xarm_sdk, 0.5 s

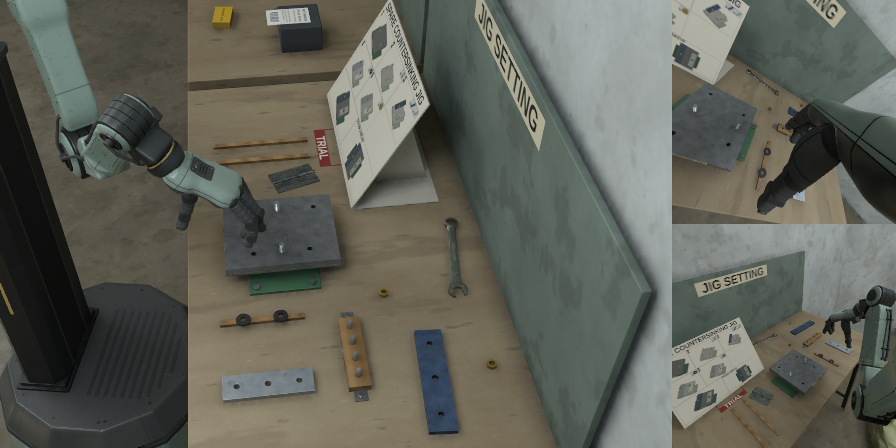R 454 -294 214, 0 0 -100, 100 0 0, 107, tips 19 -13 148, 25 125 149, 5 101 147, -16 109 146. Base. Camera 736 -1307 1223, -6 71 -70, 100 8 0
arm.set_servo_cartesian([454.2, -294.2, 214.4, -180.0, 0.0, 90.0])
arm.set_gripper_position(786)
arm.move_thumb(19.4, -12.9, 147.5)
arm.move_index(24.7, 125.1, 148.9)
arm.move_middle(5.4, 100.5, 146.6)
arm.move_ring(-16.4, 108.8, 146.2)
base.move(0.0, 0.0, 0.0)

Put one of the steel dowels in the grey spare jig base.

arm.set_servo_cartesian([454.3, -294.1, 214.5, -180.0, 0.0, 90.0])
arm.set_gripper_position(594)
arm.move_thumb(19.3, -12.8, 147.6)
arm.move_index(19.8, 125.1, 148.1)
arm.move_middle(8.3, 51.6, 90.6)
arm.move_ring(-13.8, 48.8, 80.8)
